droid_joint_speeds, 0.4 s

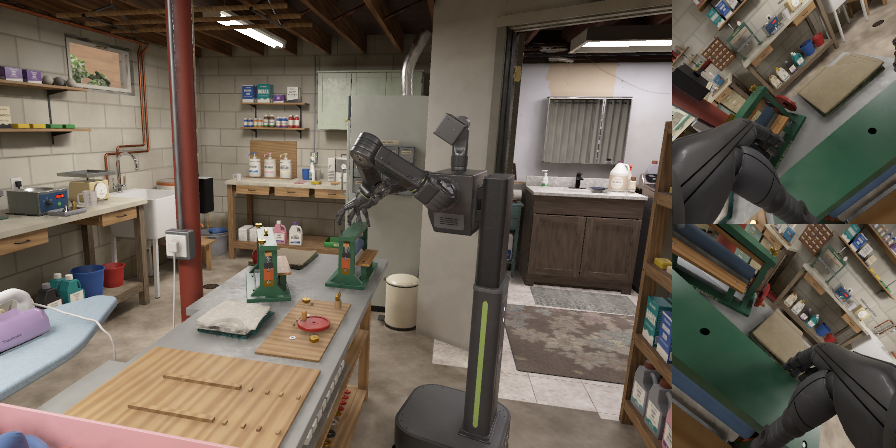R joints 86 42 -91 116 52 -70 66, 521 -89 223, 1 -1 -100, 97 25 1, 80, tips 13 -7 104, 17 86 105, 3 85 105, -11 86 102, -23 85 87. L joints 130 30 -130 128 68 -66 115, 470 113 269, 1 -1 -100, -97 -25 -1, 78, tips 12 7 104, 17 -86 105, 3 -80 105, -11 -83 102, -24 -85 88. Torso joints 771. Base. Camera -395 1860 667, 46 -86 -20, -88 -47 2

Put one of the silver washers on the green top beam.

[0.00, 0.00, 0.00, 0.00, 0.00, 0.00, 0.00, 0.00, 0.000, 0.000, 0.000, 0.000, 0.000, 0.000, 0.000, 0.000, 0.000, 0.000, 0.000, 0.000, 0.000, 0.000, 0.000, 0.00, 0.00, 0.00, 0.00, 0.00, 0.00, 0.00, 0.25, 0.000, 0.007, -0.003, -0.007, -0.006, -0.003, 0.005, 0.081, -0.088, 0.003, 0.099, -0.114, 0.013, 0.122, -0.096, 0.000, 0.000, 0.000, 0.000]
